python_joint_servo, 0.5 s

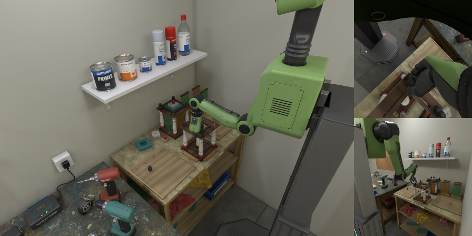R joints 16 -4 91 -108 -90, 454 -168 236, 1 -55 -83, -2 83 -55, 22, tips 15 29 124, 24 64 125, 6 67 125, -10 41 58. Torso joints 936. Base. Camera -13 730 1067, 47 -66 -58, -84 -55 -5
arm.servo_j([0.274, -0.063, 1.596, -1.877, -1.577])
arm.gripper.move(0.022)
arm.move_thumb(0.015, 0.029, 0.124)
arm.move_index(0.024, 0.064, 0.125)
arm.move_middle(0.006, 0.067, 0.125)
arm.move_ring(-0.010, 0.041, 0.058)
torso.move(0.936)
base.move(0.000, 0.000, 0.000)

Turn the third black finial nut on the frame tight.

arm.servo_j([0.311, -0.001, 1.546, -1.799, -0.448])
arm.gripper.move(0.007)
arm.move_thumb(0.017, 0.048, 0.118)
arm.move_index(0.023, 0.058, 0.123)
arm.move_middle(0.005, 0.058, 0.122)
arm.move_ring(-0.010, 0.042, 0.056)
